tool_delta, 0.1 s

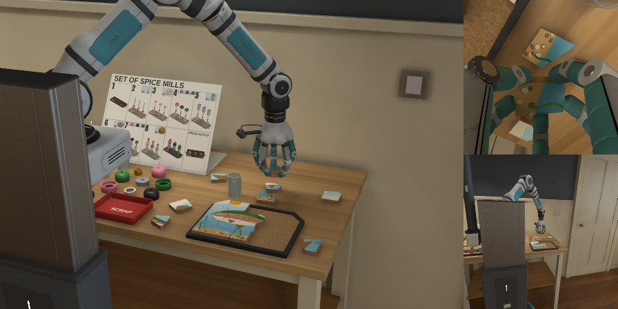R 117 674 1458, 0 100 0, 63 0 78, 44, tips 0 -28 146, 26 -9 146, 18 26 146, -18 24 147, -33 -11 146. Base. Camera 781, 0 40 92, 100 1 0

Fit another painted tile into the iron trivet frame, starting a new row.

R500500500500500500485t500508497i491506496m492491495r509487494l512507495 B470540502
